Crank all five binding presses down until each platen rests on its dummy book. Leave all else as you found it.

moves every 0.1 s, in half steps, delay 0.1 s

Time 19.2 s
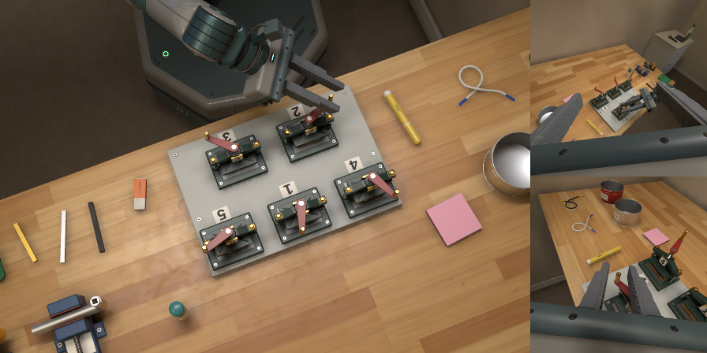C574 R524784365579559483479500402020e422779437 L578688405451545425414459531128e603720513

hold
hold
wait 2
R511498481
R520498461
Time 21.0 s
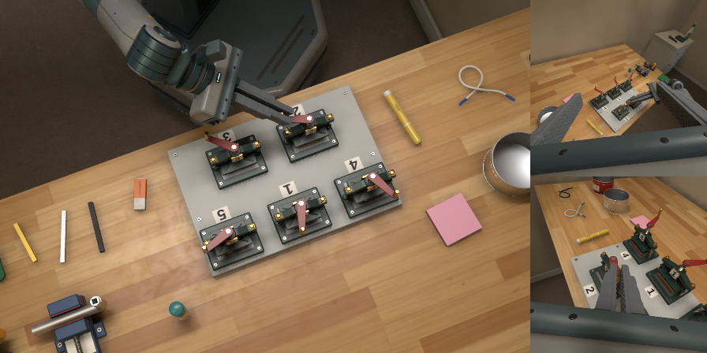C574 R503785361579558482478500402007e406774440 L578688405451545425415459531128e603720513

R582498567
R602498534
R604498488
R593498450
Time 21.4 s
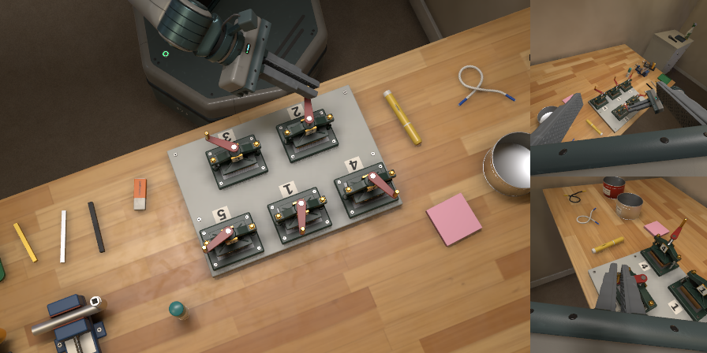C574 R519785368579559482478500402007e419778443 L578688405451545425414459531128e603720513

R563498419e568510412 L497498500
R526498399e544502408
R484498397
R446498405
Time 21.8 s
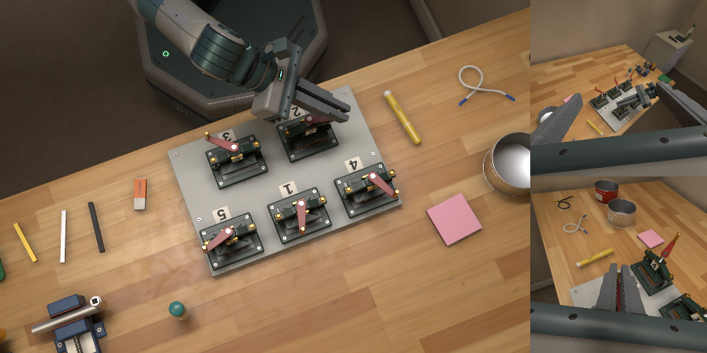C574 R527785353579559483479500402007e427779428 L578688405451545425414459531128e603720513

R415498433
R393498466e428482491
R391498511e424486530
R402498548
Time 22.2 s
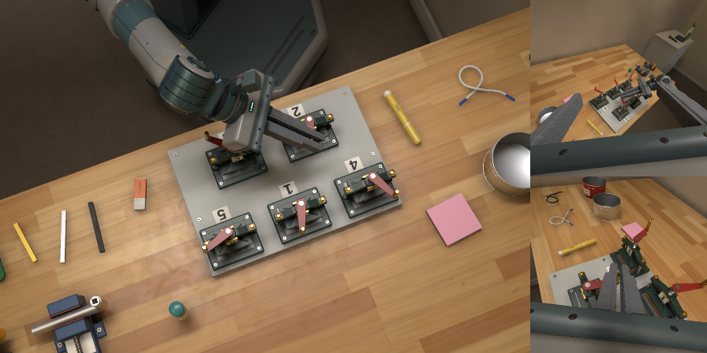C574 R511785345580558483479500402007e416776424 L578688405451545425414459531128e603720513

R430498579
R461498598
R502498604
R539500599e528510580
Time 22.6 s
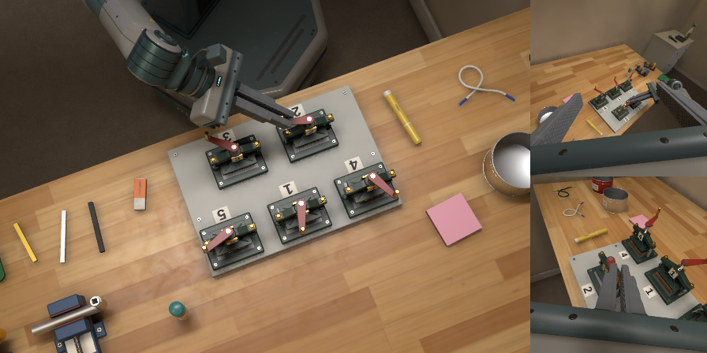C574 R502785359579558482478500402007e408775440 L578688405451545425415459531128e603720513

R574500576e563518552
R598500545e588524519
R604500501
R598500462
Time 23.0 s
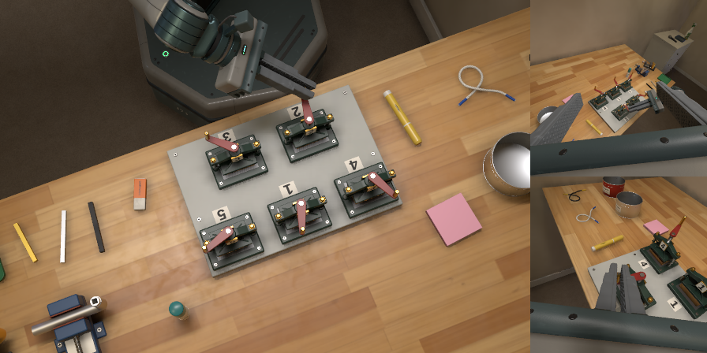C574 R517785369579559482478499402007e420778446 L578688405451545425414459531128e603720513

R572500427
R540500403
R498498396e520496410
R460498399e491490422
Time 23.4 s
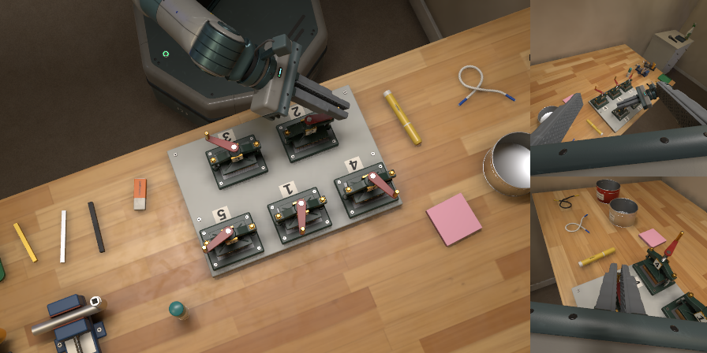C574 R527786354579559483479500402007e429779430 L578688405451545425414459531128e603720513

R423498424
R398498454
R389498497
R395498536e424488549
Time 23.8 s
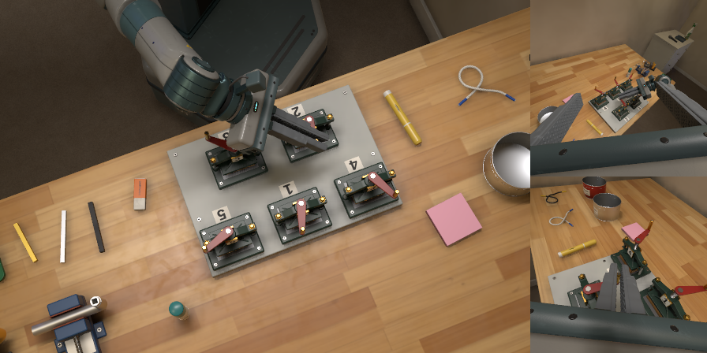C574 R512786344580558483479500402007e419777425 L578688405451545425414459531128e603720513

R420500570
R450500594
R489500604
R527500604e516506587
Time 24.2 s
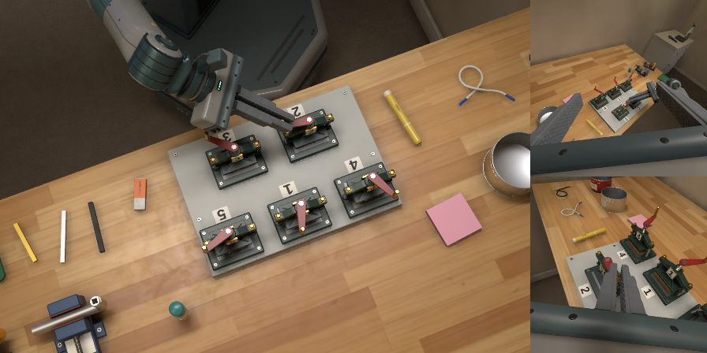C574 R502786358579558482478500402007e410776440 L578688405451545425414459531128e603720513

R564500582e552514561
R589500556
R598500516
R593500484
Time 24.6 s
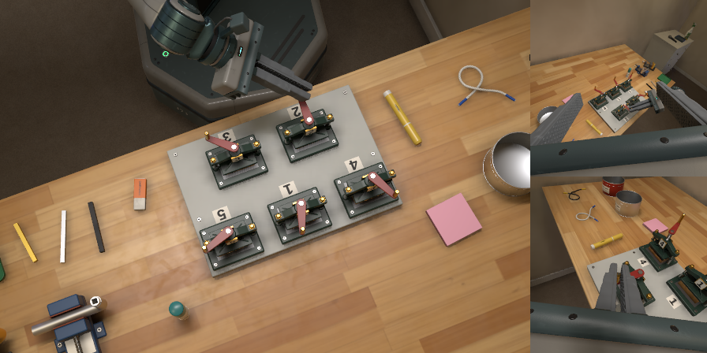C574 R515786369579559482478499402007e420778448 L578688405451545425414459531128e603720513

R568500463
R543500458
R522498470
hold
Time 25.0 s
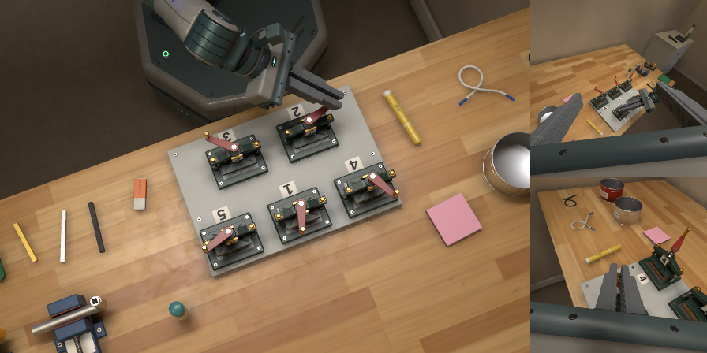C574 R525786363579559483479500402007e429780439 L578688405451545425414459531128e603720513

hold
hold
R505498481e517502483
R507498458
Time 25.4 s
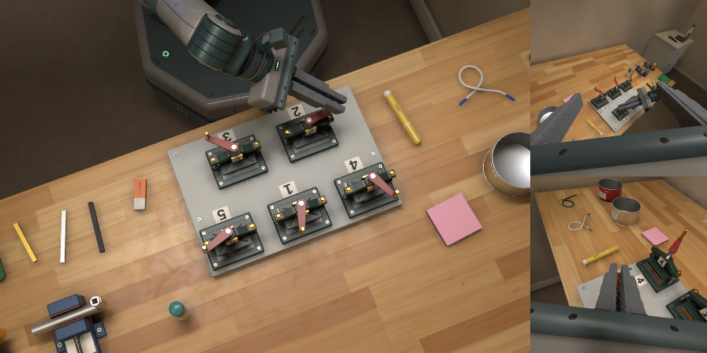C574 R526786362579559483479500402007e429780439 L578688405451545425414459531128e603720513

R499498432
R483500419
R454500421
R434500438e465490456
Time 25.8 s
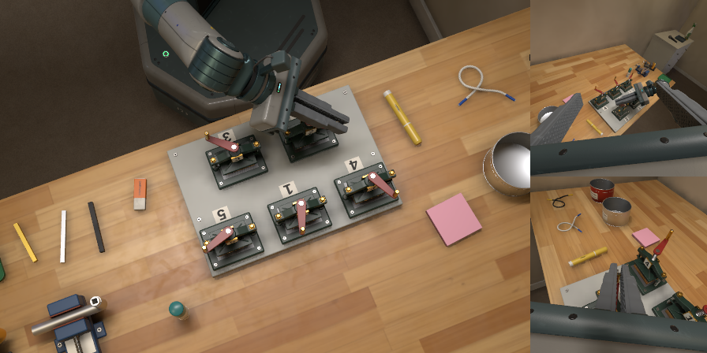C574 R525786349579558483479500402007e430779428 L578688405451545425415459531128e603720513

R429498463
R438498483
R459498497
hold
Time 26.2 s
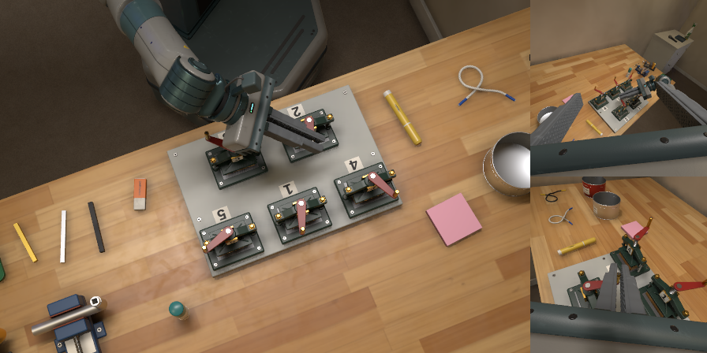C574 R514786344580558483479500402007e423778426 L578688405451545425414459531128e603720513

hold
hold
hold
hold
R478498505
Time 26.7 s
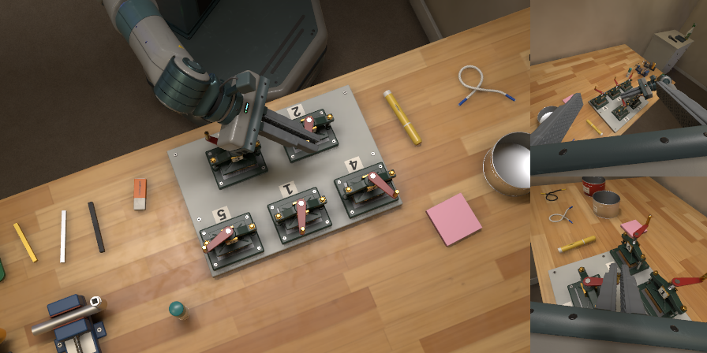C574 R514786344579558483479500402007e422778426 L578688405451545425414459531128e603720513

R456498512
R437498533
R436500554e454494558
R452500575
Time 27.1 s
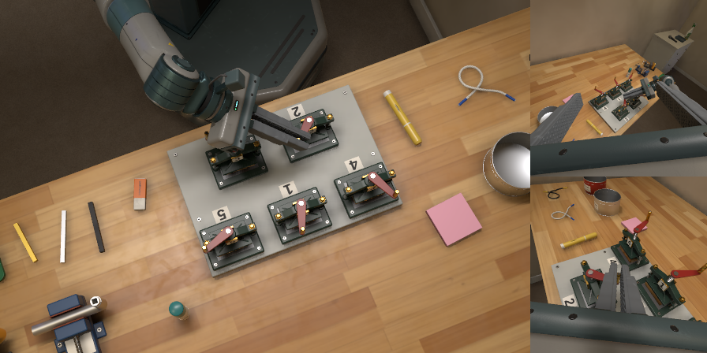C574 R507787347579558483479500402007e415777431 L578688405451545425415459531128e603720513

R473500584
R496500578
R511500561
R510498538
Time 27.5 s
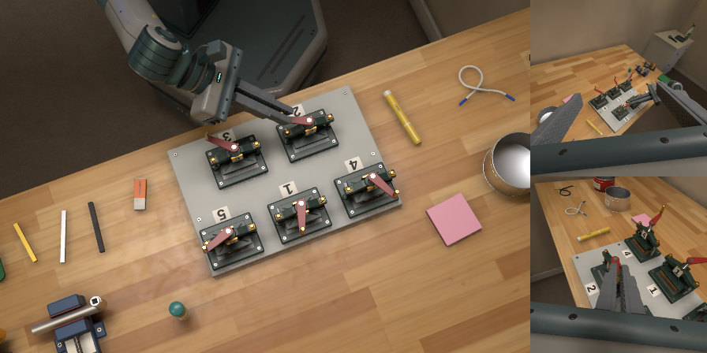C574 R503787360579558482478500402007e412776444 L578688405451545425415459531128e603720513

R506498521
hold
hold
hold
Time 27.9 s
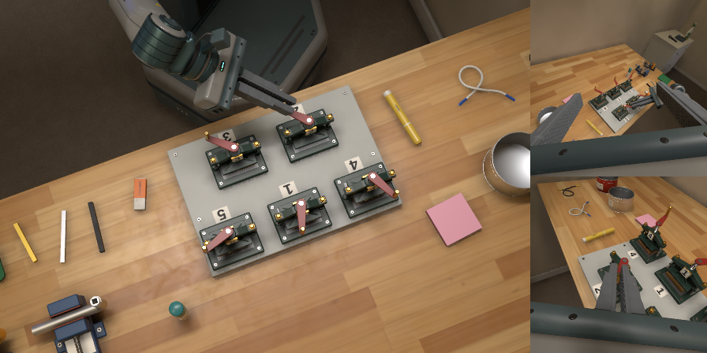C574 R503787362579558482478499402007e413776445 L578688404451545425414459531128e603720513

R502498512500498500511 L501498507
hold
R502498512
hold
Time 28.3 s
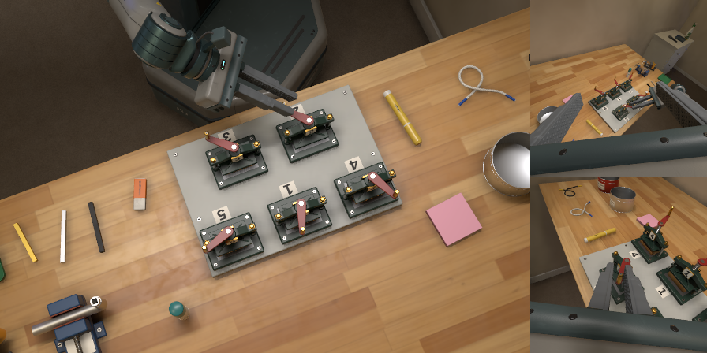C574 R504787363579559482478499402018e413776446 L578688405451545425414459531128e603720513

R501494502500500500513 L498498501
R497472497
R497448487e506502459
R511432473e518506434
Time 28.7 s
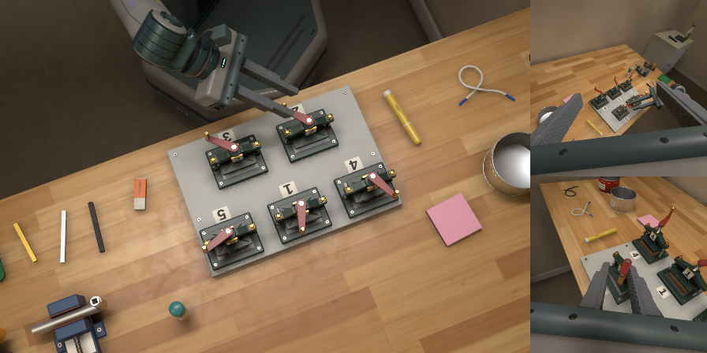C574 R504784363579559482478499402031e412776444 L578688405451545425414459531128e603720513

R536436458500498497500e539508415
R562456440e559508404
R582476426e576506403
R593490417500500497500e584504407
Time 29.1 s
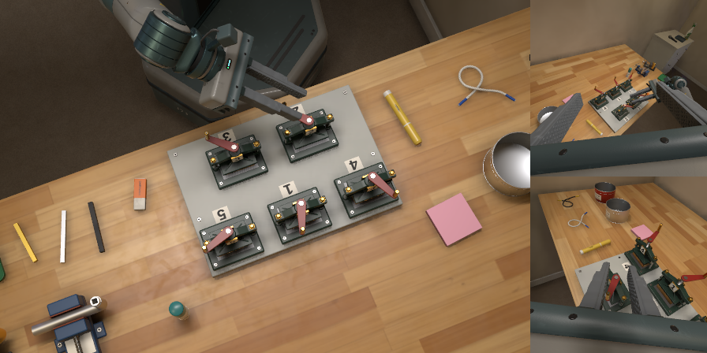C574 R510775355580558483479500402031e421778429 L578688405451545425414459531128e603720513

R594494416e586500410
R594496416499500496500e586494415
R594496416e586488418
R596496415497500497500e586482422
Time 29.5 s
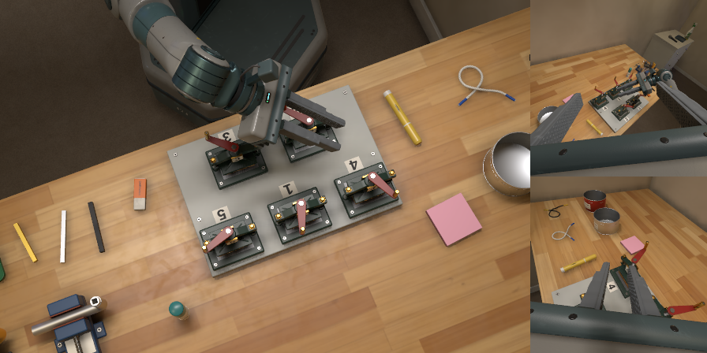C574 R527774340581556483479500402031e435777413 L578688405451545425414459531128e603720513

R594498416e586478425
R585506424e578478437
R575516437499500498500e568480453
R556532458
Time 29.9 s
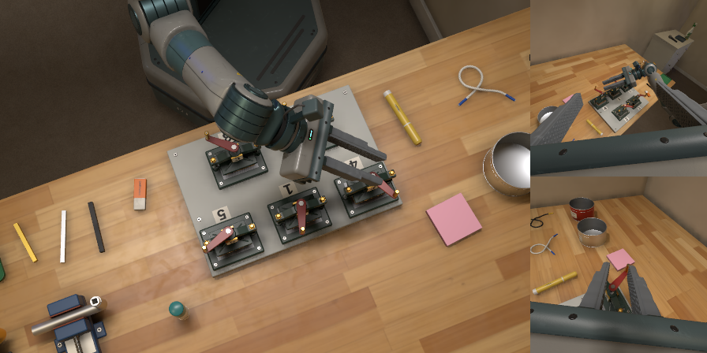C574 R543775326581556483480500402031e449773402 L578688405451545425414459531128e603720513

R540540476
R522542490499502498500
R512534498
R504520502
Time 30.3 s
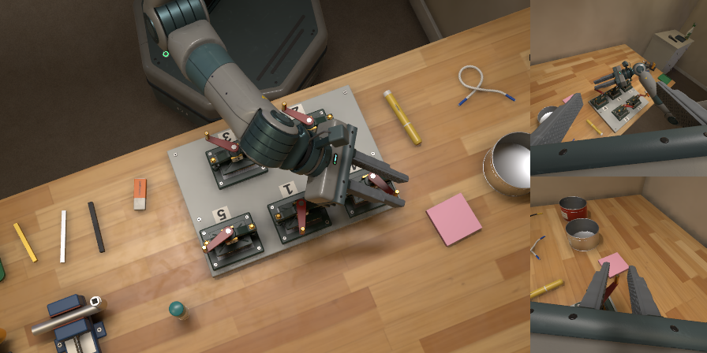C574 R550782321582555483480500402031e452773401 L578688405451545425414459531128e603720513

hold
hold
R498498501500500500468
hold
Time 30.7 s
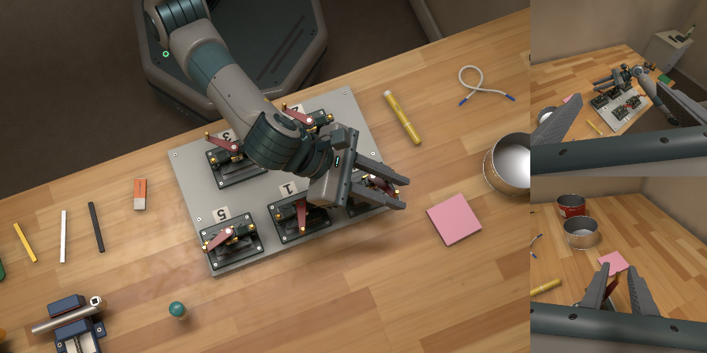C574 R550784321582555483479500402031e452773401 L578688405451545425414459531128e603720513

hold
hold
hold
hold
R483498488
